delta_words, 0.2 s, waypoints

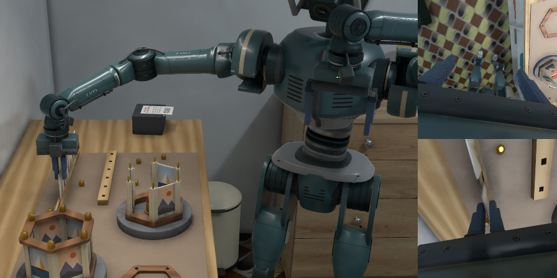R -406 844 1566, 0 100 0, 100 0 5, 9. L 272 495 1159, 0 100 0, -93 0 38, 110. Base. Camera 934, 1 42 91, 100 -2 0

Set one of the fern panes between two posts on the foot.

R right 0 close 9 B500500500
